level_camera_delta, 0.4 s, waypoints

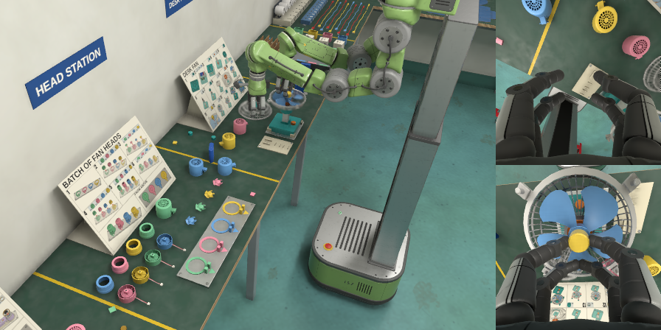R 188 1010 1719, 1 100 4, -42 4 -90, 20, tips 18 -17 146, 18 19 146, -18 6 142, -18 -5 141. L 58 978 1513, 0 100 0, -13 0 99, 39, tips 18 28 146, 18 -27 147, -18 -28 146, -18 28 147. Base. Camera 1197, 2 64 77, 100 -3 0

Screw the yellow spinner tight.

R512499509500598499486t500521490i500468485m500483491r500517491 L501500501500500500501t500500501i500501500m500500500r500500499 B501500500
